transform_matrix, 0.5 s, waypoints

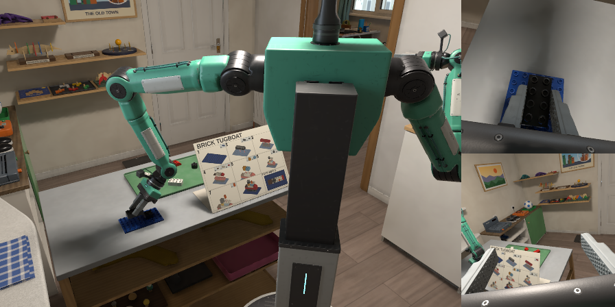R 429 -289 1396, 34 94 -7, 94 -34 -2, 110. L 51 666 862, -47 54 -70, 75 66 0, 30. Base. Camera -1009 79 1700, 87 16 -46, 18 -98 -1
right matrix: 0.046 0.939 0.342 0.429 0.059 -0.344 0.937 -0.289 0.997 -0.023 -0.071 1.396; gripper: 0.110
left matrix: -0.458 0.753 -0.473 0.051 0.525 0.658 0.540 0.666 0.718 -0.001 -0.696 0.862; gripper: 0.030
base: 0.000 0.000 0.000

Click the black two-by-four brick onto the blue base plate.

right matrix: 0.045 0.939 0.342 0.429 0.058 -0.344 0.937 -0.289 0.997 -0.022 -0.070 1.396
left matrix: -0.458 0.747 -0.482 0.052 0.516 0.665 0.540 0.665 0.724 -0.001 -0.690 0.841; gripper: 0.021
